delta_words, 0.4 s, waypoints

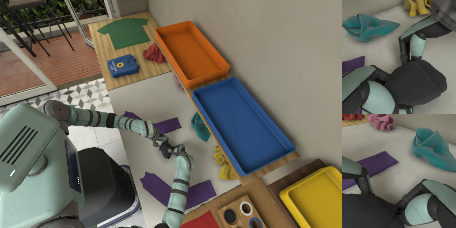R 21 899 292, -60 77 22, 63 28 73, 0, tips 11 37 104, 16 42 105, 3 39 104. L -39 883 293, -5 88 -47, -76 -34 -56, 17, tips 13 -25 105, 18 -54 106, 4 -54 105. Base. Camera 1696, 1 86 51, 100 -1 0

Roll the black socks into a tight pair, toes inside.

R right 0 tipaway 0t504517493i500488495m501497499 L right 5 up 1 away 3 tipnear 8 cw 6 tipleft 12 close 2t501498500i500501500m500500500 B500500500
